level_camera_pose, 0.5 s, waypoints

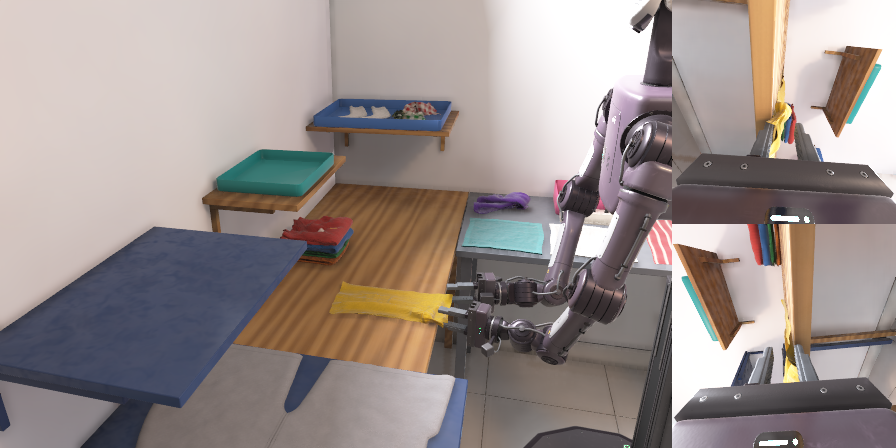R 304 828 1432, -100 2 9, 2 100 -1, 30. L 259 826 1306, -87 2 49, -2 -100 0, 30. Base. Camera 1624, -1 39 92, 100 3 0
R576707608400502509502600499030 L565707576413502549498400500030 B500500500

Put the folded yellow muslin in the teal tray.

R576708608400502509502600499015 L565708577413502549498400501015 B501500500
